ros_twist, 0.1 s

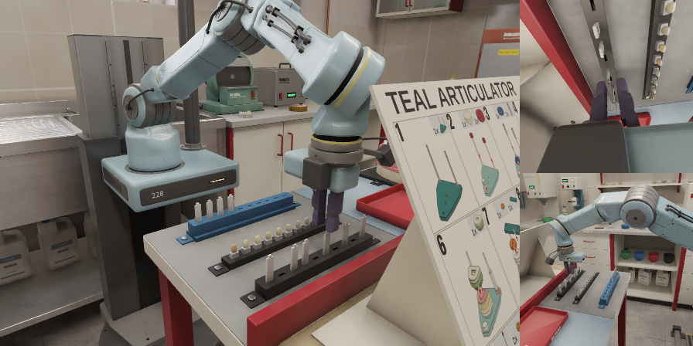R 719 -7 71, -1 0 -100, -100 0 1, 14. Base. Camera 997 -347 283, -75 58 -32, 61 79 1

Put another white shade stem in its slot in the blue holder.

twist: {linear: {x: -0.005, y: 0.001, z: -0.050}, angular: {x: 0.00, y: 0.00, z: 0.00}}
gripper: {position: 0.014}
cmd_vel: {linear: {x: 0.000, y: 0.000}, angular: {z: 0.00}}
